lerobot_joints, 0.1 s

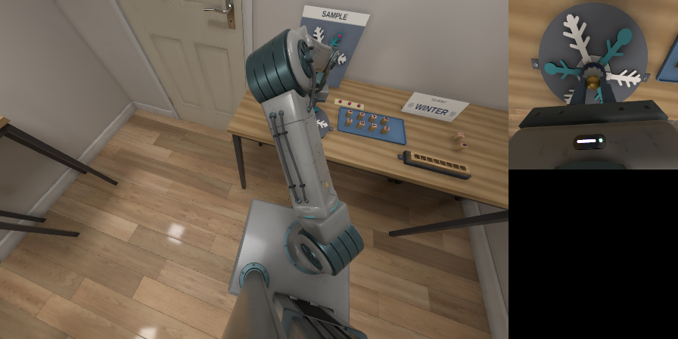R joints -49 45 -59 97 -138 -63 -31, 580 87 865, 0 -1 -100, 15 -99 1, 25. Torso joints 417. Base. Head 14 63. Camera -15 166 1408, 44 11 -89, 25 -97 0
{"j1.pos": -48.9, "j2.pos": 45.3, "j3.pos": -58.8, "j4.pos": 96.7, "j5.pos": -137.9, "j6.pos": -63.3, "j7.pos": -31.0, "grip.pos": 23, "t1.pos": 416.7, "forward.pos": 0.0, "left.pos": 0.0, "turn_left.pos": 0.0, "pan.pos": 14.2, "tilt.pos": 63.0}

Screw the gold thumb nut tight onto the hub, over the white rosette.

{"j1.pos": -48.6, "j2.pos": 45.8, "j3.pos": -58.2, "j4.pos": 97.1, "j5.pos": -137.3, "j6.pos": -62.3, "j7.pos": -31.4, "grip.pos": 0, "t1.pos": 416.7, "forward.pos": 0.2, "left.pos": 0.0, "turn_left.pos": 0.0, "pan.pos": 14.2, "tilt.pos": 63.0}
